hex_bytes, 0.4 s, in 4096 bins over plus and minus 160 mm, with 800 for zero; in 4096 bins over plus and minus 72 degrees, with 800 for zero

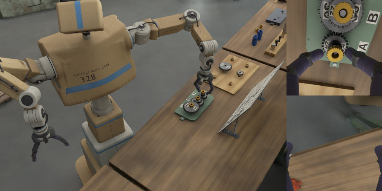R -471 1071 795, 0 100 0, 86 0 50, 126, tips 0 -74 146, 0 74 147. L 273 1238 1306, 0 100 0, -89 0 45, 33, tips 0 25 146, 0 -25 146. Base. Camera 1308, -4 69 72, 100 6 0

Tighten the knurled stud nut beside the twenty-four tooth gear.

8008008008008008000008008008008008008007F17FE8067FF7FD540D5A80080B801800836800800800800
